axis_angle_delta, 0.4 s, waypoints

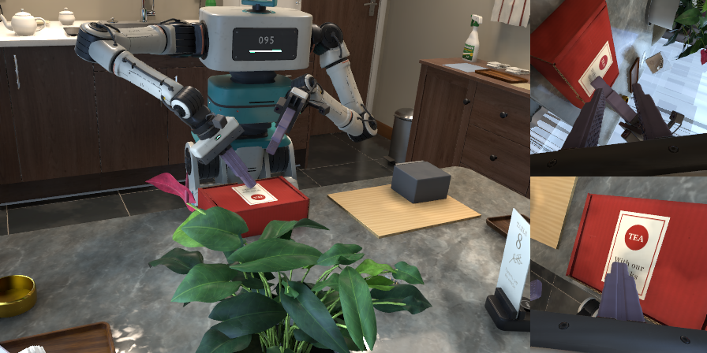R 482 -144 92, 15 58 -80, 25 -80 -54, 0. L 429 -62 173, 71 -59 -39, 53 7 85, 40. Base. Camera 1671 -544 660, -86 32 -40, 33 94 5

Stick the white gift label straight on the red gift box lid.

right position: -1.5 -4.2 5.0; rotation: -0.21 0.22 0.95 0.2; gripper: 2.4
left position: 0.0 0.0 0.0; rotation: 0.56 0.31 0.77 0.1
base: 0.0 0.0 0.0
